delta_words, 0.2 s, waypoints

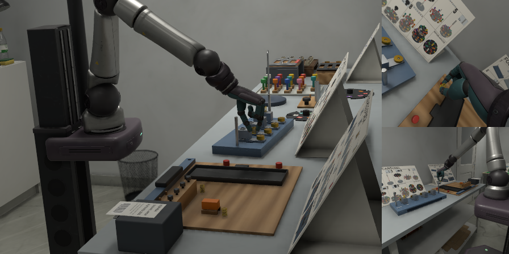R 157 445 1664, 6 100 -1, 100 -6 0, 0, tips 15 36 124, 16 58 126, 7 45 63, -10 43 56, -22 41 51. Base. Camera 568, -2 25 97, 100 6 0

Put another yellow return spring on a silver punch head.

R right 13 away 81 tipaway 1 ccw 24 close 1t501512496i502489496m500500500r500500500l500500500 B500500500
